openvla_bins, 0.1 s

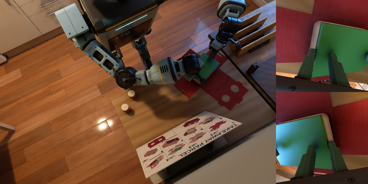R 313 -98 1065, 36 12 93, -64 76 14, 26. L 411 -193 1093, -16 61 78, -70 48 -52, 26. Base. Camera 1038, -11 -39 -91

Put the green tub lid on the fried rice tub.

128 131 128 128 128 128 56 130 128 129 128 128 128 56 128 128 128
